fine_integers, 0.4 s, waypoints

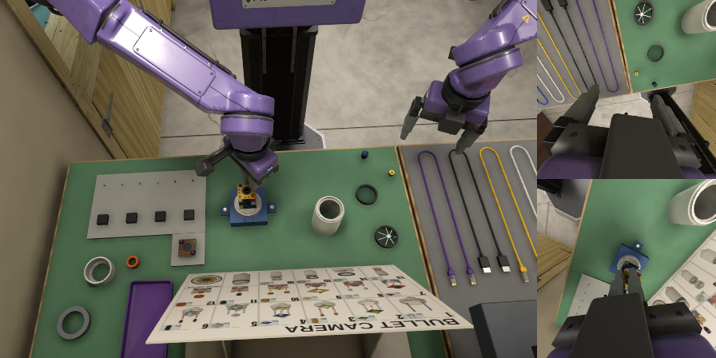R 477 -96 113, 0 0 -100, 78 62 0, 11. L 440 252 174, 0 0 -100, -39 -92 0, 94. Base. Camera 833 -86 796, -46 3 -89, 6 100 0
47652,-9566,11339,-13671,-28252,-48,1065,43995,25246,17419,-30768,6167,-35,9400,0,0,0

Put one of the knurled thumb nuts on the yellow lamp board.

47820,-9645,11212,-26796,-16352,2,849,44032,25237,17420,-30769,6167,-34,9400,-7,1,-5
